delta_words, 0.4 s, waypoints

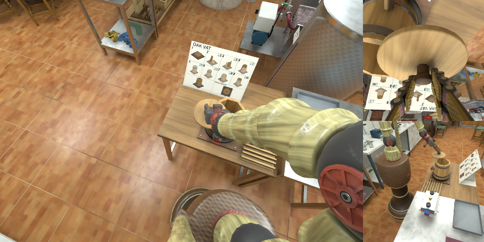R 145 696 407, 1 74 67, -100 1 1, 30. Base. Camera 1762, 0 90 44, 100 0 0

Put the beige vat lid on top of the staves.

R right 87 away 23 tipaway 1 tipright 3 close 30 B500500500
